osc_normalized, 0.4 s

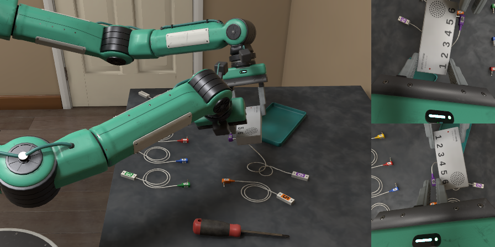R 776 100 122, 16 58 -80, 98 3 22, 12. L 823 210 106, 20 -47 -86, -98 -2 -22, 60. Camera 832 -813 739, -14 82 -55, 99 16 -1

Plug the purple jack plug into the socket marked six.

[0.115, -0.084, 0.029, 0.000, 0.008, 0.014, -0.53, 0.000, 0.000, 0.000, 0.000, 0.000, 0.000, 0.09]
